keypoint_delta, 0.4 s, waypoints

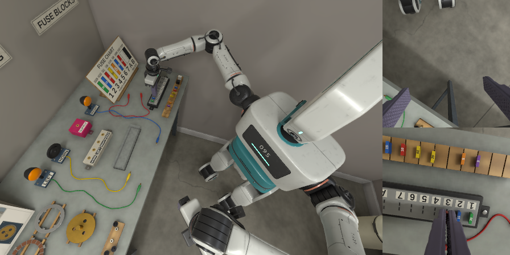R -112 828 694, 0 100 0, -24 0 -97, 4. L 85 617 -4, 0 100 0, 51 0 -86, 128. Base. Camera 881, 11 86 49, 99 -13 0

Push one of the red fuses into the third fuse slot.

R500506499500499496502499505 L500500500 B500500500
